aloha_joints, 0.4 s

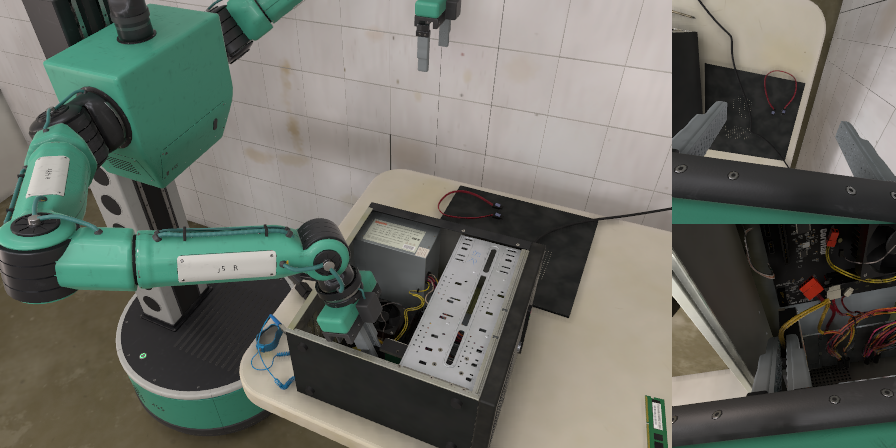R joints 104 47 -111 89 86 -64 42, 721 -317 149, 35 1 -94, -1 100 0, 6. L joints 127 39 -108 86 117 -98 44, 611 245 386, 0 0 -100, 0 100 0, 110. Torso joints 526. Camera 975 -825 915, -38 65 -66, 89 46 -7
[2.213, 0.682, -1.884, 1.498, 2.048, -1.715, 0.774, 1.00, 1.814, 0.827, -1.931, 1.550, 1.499, -1.121, 0.740, 0.06, 0.526]

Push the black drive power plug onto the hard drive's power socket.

[2.212, 0.682, -1.884, 1.498, 2.048, -1.715, 0.774, 1.00, 1.811, 0.820, -1.929, 1.539, 1.500, -1.120, 0.736, 0.00, 0.526]
